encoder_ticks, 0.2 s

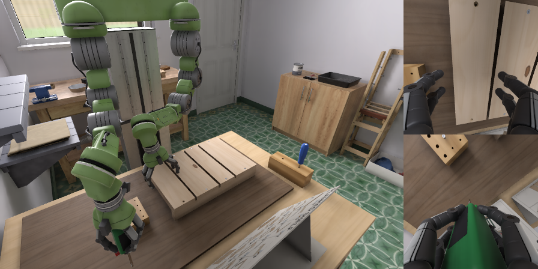R joints 13 9 58 41 50 -133 -17, 574 -312 172, 3 0 -100, 61 79 2, 18, tips 21 -16 144, 18 19 146, -18 16 145, -18 -17 145. L joints -53 -13 61 56 53 -147 20, 334 -91 112, -1 18 -98, -1 98 18, 100, tips 18 58 146, 18 -58 147, -18 -58 147, -18 58 147. Torso joints 785. Base. Camera 962 -322 700, -71 48 -52, 57 82 -1
2199,2145,2707,2509,2611,538,1859,18,21,-16,144,18,19,146,-18,16,145,-18,-17,145,1448,1903,2742,2681,2646,380,2281,100,18,58,146,18,-58,147,-18,-58,147,-18,58,147,785,0,0,2048

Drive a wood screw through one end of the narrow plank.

2199,2144,2709,2509,2613,536,1861,3,19,19,120,18,-35,104,-18,-34,103,-18,34,103,1448,1904,2753,2673,2655,371,2289,101,18,58,146,18,-59,147,-18,-59,147,-18,58,147,785,0,0,2048
